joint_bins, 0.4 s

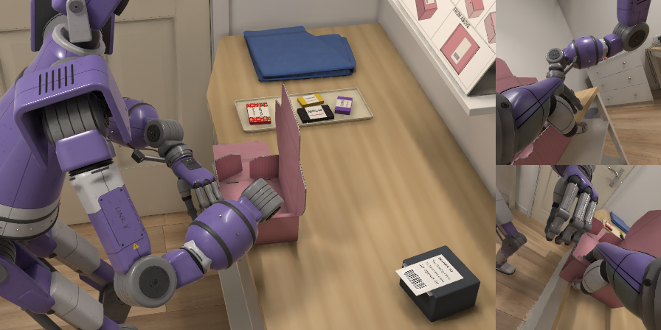R joints 41 36 -30 108 68 -77 -53, 389 -110 775, 0 0 -100, 4 100 0, 3, tips 15 42 124, 22 60 125, 4 61 123, -12 61 120. L joints 18 29 -41 126 45 -35 -19, 294 -75 820, 9 -54 -83, -48 71 -51, 26, tips 15 -26 124, 21 -67 126, 4 -67 126, -12 -68 122. Torso joints 425. Base. Camera 143 -1427 2023, 15 78 -61, 98 -18 0

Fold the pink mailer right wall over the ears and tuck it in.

128 128 128 128 128 128 128 0 128 128 128 128 128 128 128 128 128 128 128 128 128 127 127 126 128 129 127 69 128 128 128 128 128 128 128 128 128 128 128 128 128 128 128 128
